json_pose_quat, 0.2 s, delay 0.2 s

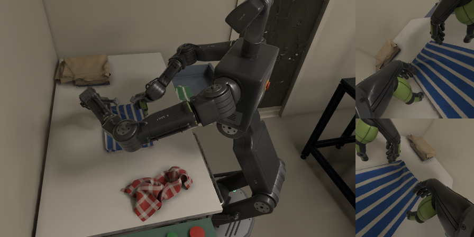R 447 79 880, 2 -1 -100, 89 -46 3, 54, tips 15 13 124, 21 81 125, 4 82 125, -13 82 122, -27 84 110. L 574 195 880, 1 -2 -100, -41 91 -2, 53, tips 15 -13 124, 21 -81 125, 4 -82 126, -13 -82 122, -28 -84 109. Base. Camera -136 932 1759, 31 -68 -66, -88 -46 6
{"right": {"position": [0.447, 0.079, 0.880], "rotation": [0.011, 0.854, 0.520, 0.007], "gripper": 0.054, "thumb": [0.015, 0.013, 0.124], "index": [0.021, 0.081, 0.125], "middle": [0.004, 0.082, 0.125], "ring": [-0.013, 0.082, 0.122], "little": [-0.027, 0.084, 0.110]}, "left": {"position": [0.574, 0.195, 0.880], "rotation": [0.003, -0.211, 0.977, -0.011], "gripper": 0.053, "thumb": [0.015, -0.013, 0.124], "index": [0.021, -0.081, 0.125], "middle": [0.004, -0.082, 0.126], "ring": [-0.013, -0.082, 0.122], "little": [-0.028, -0.084, 0.109]}, "base": [0.000, 0.000, 0.000]}

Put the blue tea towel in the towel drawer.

{"right": {"position": [0.448, 0.079, 0.832], "rotation": [0.006, 0.854, 0.520, 0.006], "index": [0.021, 0.082, 0.125], "middle": [0.004, 0.081, 0.125]}, "left": {"position": [0.573, 0.195, 0.831], "rotation": [0.004, -0.211, 0.977, -0.006], "gripper": 0.054, "index": [0.021, -0.080, 0.125], "middle": [0.004, -0.081, 0.126], "ring": [-0.013, -0.081, 0.122]}}
